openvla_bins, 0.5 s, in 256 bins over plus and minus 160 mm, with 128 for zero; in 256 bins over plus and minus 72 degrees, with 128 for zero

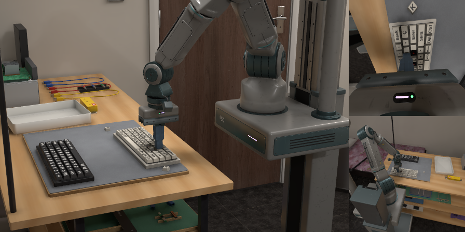R -47 85 1670, -1 95 31, -91 12 -39, 0. Base. Camera 646, 0 -95 -31

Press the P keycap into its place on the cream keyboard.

128 137 131 128 128 128 0 128 128 128
